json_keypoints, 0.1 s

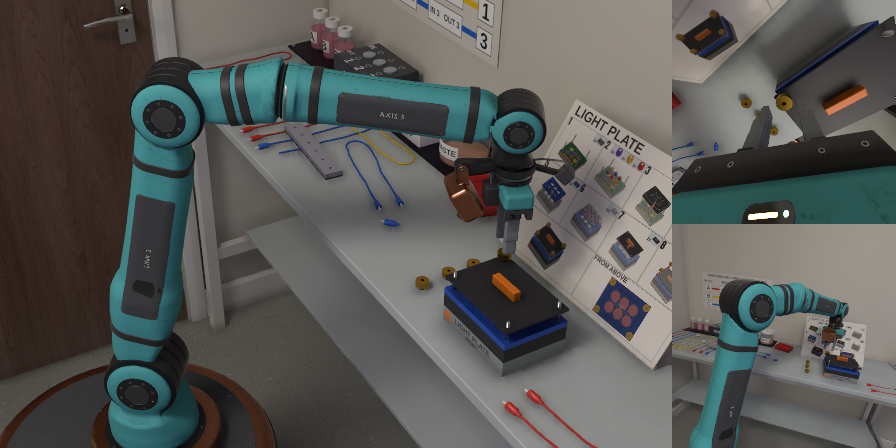R 648 -313 137, 0 1 -100, -28 -96 0, 36. Base. Camera -118 -1504 1110, 30 77 -56, 93 -37 -2
{"arm": {"points": [648.5, -313.5, 257.1, 655.6, -285.9, 137.2, 640.2, -339.5, 137.0]}, "base": [0.0, 0.0, 0.000]}

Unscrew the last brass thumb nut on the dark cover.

{"arm": {"points": [646.6, -313.7, 245.7, 654.6, -286.3, 125.8, 639.2, -339.9, 125.5]}, "base": [-0.1, 0.1, 0.000]}
